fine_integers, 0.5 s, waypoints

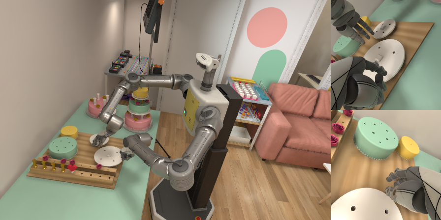R 646 38 82, -14 10 -98, 75 -64 -17, 28, tips 26 88 116, 33 128 126, 6 136 133, -21 128 127. L 499 169 84, -10 9 -99, -75 64 13, 0, tips 27 -86 102, 31 -119 131, 5 -44 71, -11 -41 64. Base. Camera 616 1123 1027, -25 -83 -50, -97 20 15
64582,3773,8208,-27128,-12519,1318,2764,2632,8815,11636,3257,12781,12573,572,13617,13278,-2098,12845,12714,49903,16919,8373,12874,-27971,-1866,0,2732,-8579,10161,3080,-11897,13138,532,-4374,7057,-1099,-4061,6354,0,0,0

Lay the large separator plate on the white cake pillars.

64216,4435,7331,-27193,-12454,1304,2767,2630,8895,11620,3255,12778,12576,573,13623,13276,-2094,12855,12710,49507,17786,7476,12826,-27956,-1972,0,2700,-8620,10220,3083,-11893,13141,555,-4335,6979,-1103,-4009,6413,-8,-12,4
